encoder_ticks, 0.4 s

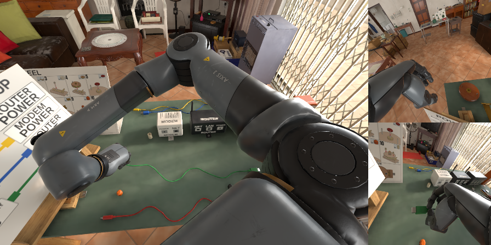R joints 89 29 -90 104 -115 102 -13, 440 8 117, 23 15 -96, 37 -93 -6, 0, tips 16 38 107, 24 52 109, 6 44 69, -13 41 62. L joints 117 108 -79 103 -99 111 -84, 459 402 498, 26 -13 -96, -18 -98 9, 30, tips 17 -23 123, 26 -70 124, 6 -70 124, -15 -70 121. Torso joints 662. Base. Head -35 50. Camera 113 -44 613, 53 -37 -77, -57 -82 0
3059,2379,1027,3228,740,3203,1897,0,16,38,107,24,52,109,6,44,69,-13,41,62,3378,3273,1147,3223,923,3307,1087,30,17,-23,123,26,-70,124,6,-70,124,-15,-70,121,662,0,0,2048,1650,2618

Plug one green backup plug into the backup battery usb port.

3069,2545,1040,3359,811,3248,1966,0,18,41,106,24,48,107,6,44,70,-13,41,62,3379,3273,1148,3223,923,3308,1087,31,17,-23,123,26,-70,124,6,-69,125,-15,-70,121,662,0,0,2048,1652,2616
